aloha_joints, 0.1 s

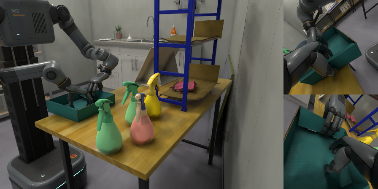R joints 10 22 -40 105 33 -62 -16, 471 -14 18, 0 0 -100, 50 87 0, 54, tips 17 11 123, 27 85 124, 6 79 124, -16 81 121. L joints 7 34 -24 107 74 -72 -62, 444 116 33, 1 -16 -99, -2 99 -16, 48, tips 17 -16 124, 27 -81 125, 6 -82 125, -15 -76 121. Torso joints 680. Base. Camera 1250 -613 413, -53 78 -34, 83 56 -1
[0.115, 0.600, -0.422, 1.864, 1.286, -1.258, -1.076, 0.50, 0.017, -0.016, 0.124, 0.027, -0.081, 0.125, 0.006, -0.082, 0.125, -0.015, -0.076, 0.121, 0.177, 0.379, -0.705, 1.828, 0.574, -1.075, -0.274, 0.57, 0.017, 0.011, 0.123, 0.027, 0.085, 0.124, 0.006, 0.079, 0.124, -0.016, 0.081, 0.121, 0.680, 0.000, 0.000, 0.000]

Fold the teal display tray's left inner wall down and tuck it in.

[0.144, 0.607, -0.468, 1.860, 1.209, -1.269, -1.019, 0.40, 0.017, -0.022, 0.123, 0.026, -0.074, 0.124, 0.006, -0.080, 0.124, -0.015, -0.076, 0.121, 0.172, 0.377, -0.711, 1.791, 0.580, -1.045, -0.295, 0.41, 0.017, 0.018, 0.123, 0.027, 0.081, 0.124, 0.006, 0.079, 0.124, -0.016, 0.081, 0.121, 0.679, 0.000, 0.000, 0.000]
